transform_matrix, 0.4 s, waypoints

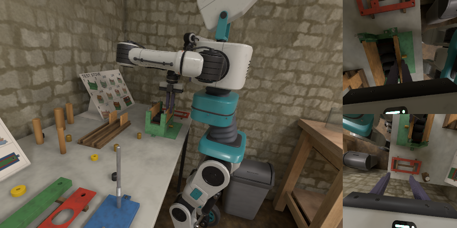R 320 -265 272, 0 0 -100, 98 21 0, 68. L 293 -11 114, -1 1 -100, -98 -20 0, 11. Base. Camera -88 821 430, 38 -86 -34, -90 -43 10
right matrix: -0.213 0.977 -0.001 0.320 0.977 0.213 -0.001 -0.265 -0.001 -0.001 -1.000 0.272; gripper: 0.068
left matrix: 0.202 -0.979 -0.006 0.293 -0.979 -0.203 0.007 -0.011 -0.008 0.005 -1.000 0.114; gripper: 0.011
base: 0.000 0.000 0.000

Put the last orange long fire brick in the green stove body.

right matrix: -0.212 0.977 -0.001 0.320 0.977 0.212 -0.001 -0.265 -0.001 -0.001 -1.000 0.272
left matrix: 0.202 -0.979 -0.006 0.293 -0.979 -0.202 0.006 -0.011 -0.007 0.004 -1.000 0.113; gripper: 0.022
